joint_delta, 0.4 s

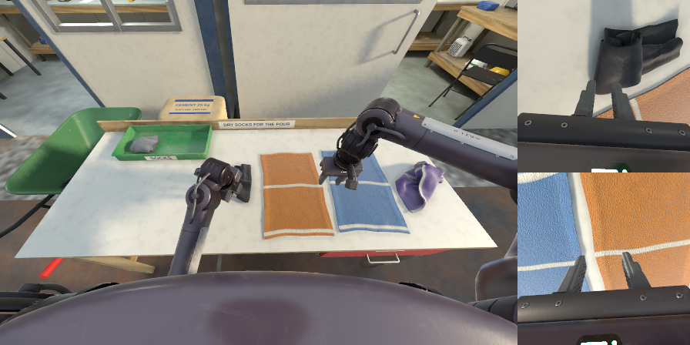R joints 82 58 -88 108 -84 -9 142, 461 -256 961, 9 0 -100, 4 100 1, 50. L joints -4 -4 -14 115 -12 -96 -90, 454 89 903, 26 -12 -96, 87 -39 28, 22. Torso joints 783. Base. Head 0 54. Camera 127 -2 1484, 58 0 -81, 0 -100 0

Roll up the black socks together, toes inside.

L526502494442498510503533 B500500500
